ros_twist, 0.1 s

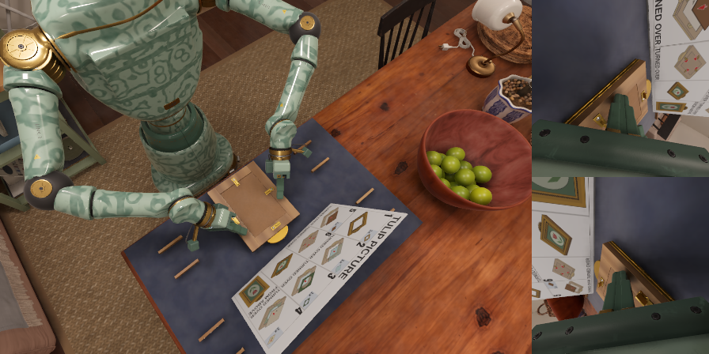R 651 -77 49, 58 46 -68, -53 -43 -74, 0. L 633 87 49, 58 -44 -69, 54 -42 73, 0. Base. Camera 833 -159 886, -30 27 -91, 63 77 2

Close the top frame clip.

right_twist: {linear: {x: 0.040, y: 0.057, z: 0.069}, angular: {x: 0.02, y: 0.02, z: -0.05}}
right_gripper: {position: 0.000}
left_twist: {linear: {x: 0.000, y: 0.000, z: 0.000}, angular: {x: 0.00, y: 0.00, z: 0.00}}
left_gripper: {position: 0.000}
cmd_vel: {linear: {x: 0.000, y: 0.000}, angular: {z: 0.00}}
